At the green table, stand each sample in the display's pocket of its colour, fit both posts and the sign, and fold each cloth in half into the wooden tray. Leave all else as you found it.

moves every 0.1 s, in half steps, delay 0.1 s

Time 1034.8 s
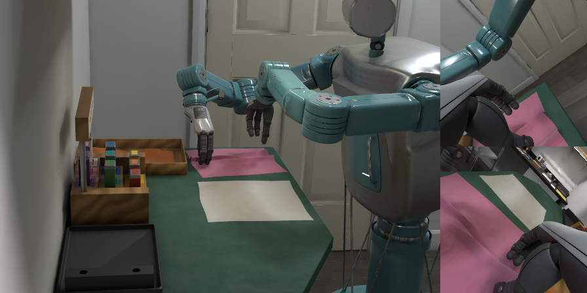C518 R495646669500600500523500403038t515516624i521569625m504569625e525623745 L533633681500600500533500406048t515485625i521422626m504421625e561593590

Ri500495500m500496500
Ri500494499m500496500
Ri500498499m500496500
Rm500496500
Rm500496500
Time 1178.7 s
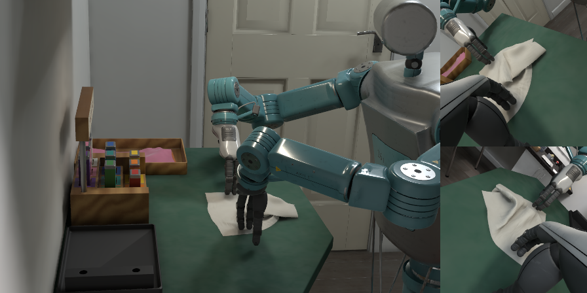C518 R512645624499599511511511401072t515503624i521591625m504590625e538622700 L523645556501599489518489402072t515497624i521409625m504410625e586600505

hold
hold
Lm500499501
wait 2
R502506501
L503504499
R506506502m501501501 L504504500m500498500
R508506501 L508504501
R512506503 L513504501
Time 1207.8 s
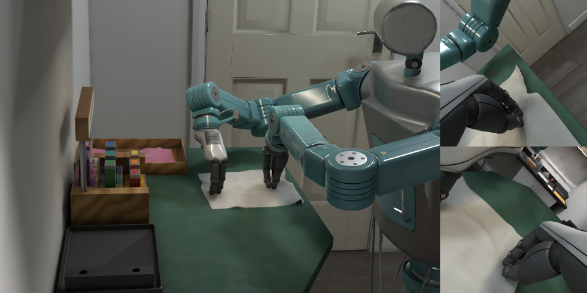C518 R504646616500600499521499402000t515542625i521554626m504559626e536623691 L540646624500600500521500402000t515452624i521441625m504446625e566606533

Rt500505500m500494500
Rm500494499 Lt502483493i499512496m501507497
Rt500502499i499497499m500495499
R500502500t500489500i499502499m500502500 L500496500t502491496i500506498m501500499
R500494500t501485498i500508499m500509500 L500490500t500519503i501486502m500486502
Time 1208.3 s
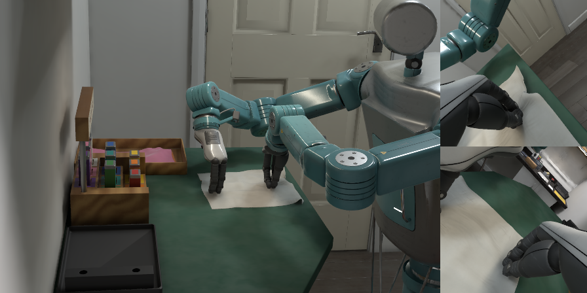C518 R504646616500600500521500402000t515544625i521554626m504552625e536623691 L540646625500600500521500402000t515450623i521442625m504448625e566605533

R497490501t501478497i500514499m500511500 L500488500t499547503i500467502m500465503
R500486500t501480498i500517500m500513499 L500488500t499553501i500468501m500462501
R500488500t500483500i500518500m500515500 L500488500t500539498i500473498m500473499
R500490500t500485501i500517500m500516500 L502488501m500483498
R499492502t499484501i500517500m500519501 L502492501m500491499
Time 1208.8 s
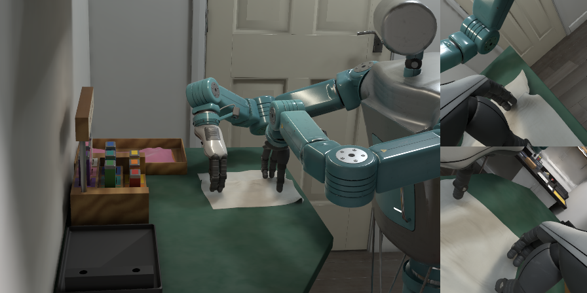C518 R503643616500600500521500402040t516518623i521575625m504570625e535622691 L540642624500600500521500402079t515501625i521405626m504409626e565604533

R500494500t500483501i500517500m500520500 L502494501
R499496502t500484500i500516500m500520500 L502496501
R499496502t500490500 L502496501
R501496503
R502496501 L502498501
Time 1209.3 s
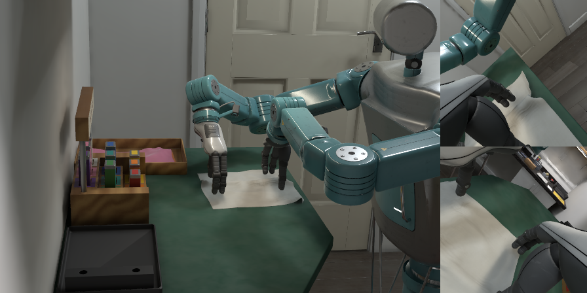C518 R503642616500600500521500402087t515496624i521598625m504597625e535621691 L540641625500600500521500402088t515505624i522401626m504402626e565603533

R499498502 L502498501
L502500501
R499502502 L502502501
L504502502
R501502503
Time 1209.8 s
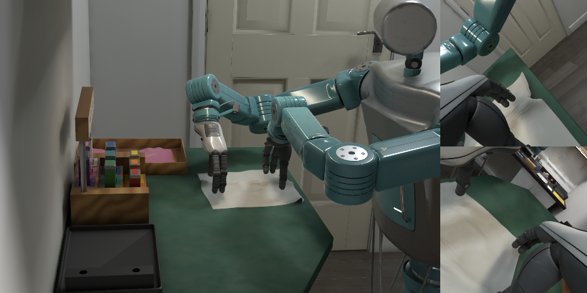C518 R503641617500600500521500402088t515495624i521598625m504598625e535621691 L541641625500600500521500402088t515505624i522401626m504402626e565603533

L503502499
R499502502 L503504499
hold
R499504502 L500502500
L502502501
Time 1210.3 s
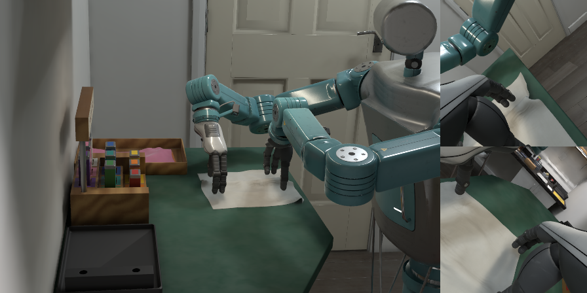C518 R503642617500600500521500402088t515495624i521598625m504598625e535621691 L541641625500600500521500402088t515505624i522401626m504402626e565603533

R499504502 L502506501
R499508502 L502508501
R500510500 L500510500
R502512501 L500510500
R502512501 L500510500
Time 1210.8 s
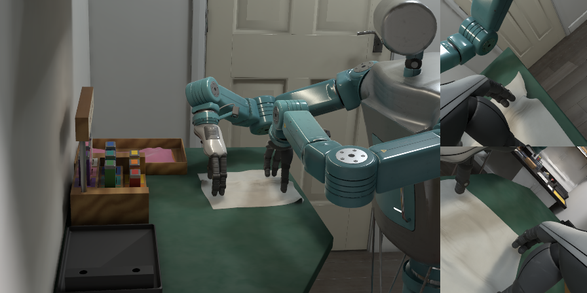C518 R503644618500600500521500402088t515495624i521598625m504598625e536622692 L542643625500600500521500402088t515505624i522401626m504402626e565604533

R500510500 L500512500
R498506499
R500504500 L500504500
hold
hold
